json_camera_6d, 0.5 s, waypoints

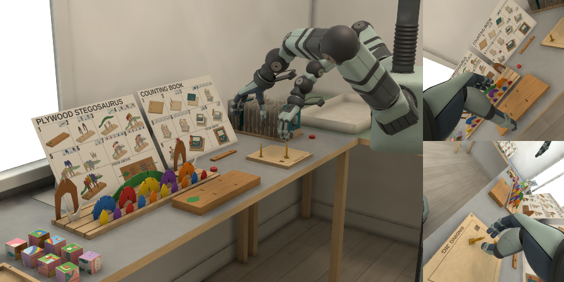R 283 -17 2079, 0 95 30, -72 21 -67, 19, tips 13 24 104, 20 55 105, 6 56 105, -8 34 56. L 119 -80 1708, -1 95 30, 76 20 -62, 81, tips 13 10 103, 18 -89 104, 3 -89 105, -11 -90 102. Base. Camera 694, 0 -96 -30
{"right": {"position": [0.283, -0.017, 2.079], "rotation": [0.699, 0.212, -0.683, -0.715, 0.212, -0.666], "gripper": 0.019, "thumb": [0.013, 0.024, 0.104], "index": [0.020, 0.055, 0.105], "middle": [0.006, 0.056, 0.105], "ring": [-0.008, 0.034, 0.056]}, "left": {"position": [0.119, -0.080, 1.708], "rotation": [0.647, -0.223, 0.729, 0.762, 0.196, -0.617], "gripper": 0.081, "thumb": [0.013, 0.010, 0.103], "index": [0.018, -0.089, 0.104], "middle": [0.003, -0.089, 0.105], "ring": [-0.011, -0.090, 0.102]}, "base": [0.000, 0.000, 0.000]}

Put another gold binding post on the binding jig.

{"right": {"position": [0.280, 0.000, 2.079], "rotation": [0.698, 0.209, -0.685, -0.716, 0.210, -0.666], "gripper": 0.020, "thumb": [0.013, 0.023, 0.104], "index": [0.020, 0.055, 0.105], "middle": [0.006, 0.056, 0.105], "ring": [-0.008, 0.034, 0.055]}, "left": {"position": [0.119, -0.080, 1.708], "rotation": [0.647, -0.223, 0.729, 0.762, 0.197, -0.617], "gripper": 0.081, "thumb": [0.013, 0.010, 0.103], "index": [0.018, -0.089, 0.104], "middle": [0.003, -0.089, 0.105], "ring": [-0.011, -0.090, 0.102]}, "base": [0.000, 0.000, 0.000]}
